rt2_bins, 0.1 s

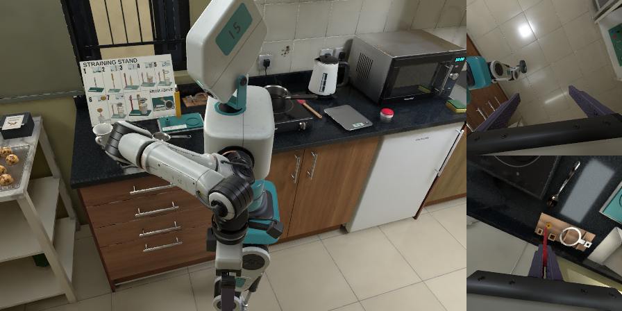R 133 -815 1094, 10 -20 -97, 81 59 -4, 7. L 55 520 1173, 0 0 -100, 0 100 0, 128. Base. Camera 55 937 1850, 0 -79 -62, -100 -2 3

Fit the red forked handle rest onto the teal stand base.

0 134 144 128 130 134 157 245 128 128 128 128 128 128 0 128 128 128
